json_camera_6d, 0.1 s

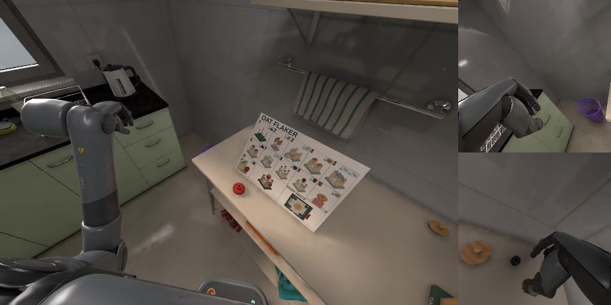R 837 319 476, 0 69 72, 97 -18 18, 29, tips 17 15 123, 26 77 125, 6 44 74, -13 40 66. L -345 -87 537, -5 40 92, 9 91 -39, 14, tips 16 -31 123, 25 -62 124, 6 -62 124, -13 -40 66. Base. Camera 649, 0 -68 -73
{"right": {"position": [0.837, 0.319, 0.476], "rotation": [-0.250, -0.700, 0.669, 0.968, -0.178, 0.176], "gripper": 0.029, "thumb": [0.017, 0.015, 0.123], "index": [0.026, 0.077, 0.125], "middle": [0.006, 0.044, 0.074], "ring": [-0.013, 0.040, 0.066]}, "left": {"position": [-0.345, -0.087, 0.537], "rotation": [0.995, -0.065, 0.080, 0.091, 0.915, -0.393], "gripper": 0.014, "thumb": [0.016, -0.031, 0.123], "index": [0.025, -0.062, 0.124], "middle": [0.006, -0.062, 0.124], "ring": [-0.013, -0.040, 0.066]}, "base": [0.000, 0.000, 0.000]}

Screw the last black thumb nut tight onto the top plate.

{"right": {"position": [0.856, 0.328, 0.480], "rotation": [-0.248, -0.703, 0.667, 0.969, -0.182, 0.169], "gripper": 0.029, "thumb": [0.017, 0.015, 0.123], "index": [0.026, 0.077, 0.125], "middle": [0.006, 0.044, 0.074], "ring": [-0.013, 0.040, 0.067]}, "left": {"position": [-0.345, -0.087, 0.537], "rotation": [0.995, -0.065, 0.080, 0.092, 0.915, -0.393], "gripper": 0.014, "thumb": [0.016, -0.031, 0.123], "index": [0.025, -0.062, 0.124], "middle": [0.006, -0.062, 0.124], "ring": [-0.013, -0.040, 0.066]}, "base": [0.000, 0.000, 0.000]}
